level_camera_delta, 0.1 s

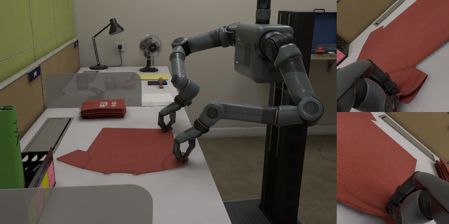R -5 597 1685, 0 100 1, -100 0 5, 0, tips 16 51 118, 24 54 124, 6 54 124, -13 51 121. L 64 596 1360, 0 100 0, 100 0 -5, 0, tips 18 -47 120, 25 -60 125, 6 -56 124, -13 -51 121. Base. Camera 1364, 0 29 96, 100 0 0

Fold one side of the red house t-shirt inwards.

R499499500500500500500t505520489i499482491m500491496r500500500 L498497499500500500500t504476487i498523490m500510495r500500500 B500500500
